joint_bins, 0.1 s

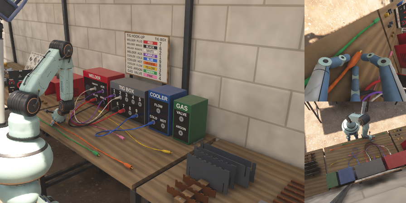R joints -22 39 136 -65 -47 56, 270 313 21, 0 75 -66, 87 32 37, 31, tips 0 -23 145, 21 12 146, -20 12 146. Torso joints 276. Base. Camera -529 -1393 782, 68 66 -33, 70 -71 1

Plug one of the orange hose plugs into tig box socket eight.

127 129 127 130 128 127 39 128 130 127 125 126 126 131 126 126 128 128 128 128
